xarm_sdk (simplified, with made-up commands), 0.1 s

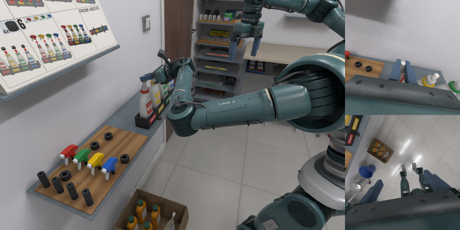R 411 69 355, 0 0 -100, 0 -100 0, 110. L 641 406 240, 71 61 -36, 64 -76 -2, 12. Base. Camera -149 705 611, 72 -41 -56, -49 -87 1
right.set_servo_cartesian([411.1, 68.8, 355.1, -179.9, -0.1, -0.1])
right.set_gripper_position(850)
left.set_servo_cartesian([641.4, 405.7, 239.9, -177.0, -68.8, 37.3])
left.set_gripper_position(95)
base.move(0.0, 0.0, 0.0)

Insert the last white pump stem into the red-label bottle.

right.set_servo_cartesian([411.0, 68.6, 355.1, -179.9, -0.1, -0.1])
left.set_servo_cartesian([641.3, 405.0, 219.1, -177.1, -68.8, 37.3])
left.set_gripper_position(56)
base.move(0.1, -0.1, 0.0)
